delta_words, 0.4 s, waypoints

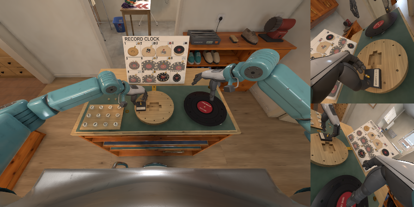R 230 375 343, 0 100 0, -51 0 86, 96, tips 15 -12 123, 21 106 124, 4 106 125. L -86 472 345, 0 100 -1, -76 0 -65, 33, tips 15 -23 124, 23 -72 125, 6 -70 125. Base. Head 0 55. Camera 551, 0 82 57, 100 0 0

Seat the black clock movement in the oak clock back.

R right 0i500500500 L down 15 tipaway 0 close 12t500494500i500505500m500508500 E499500
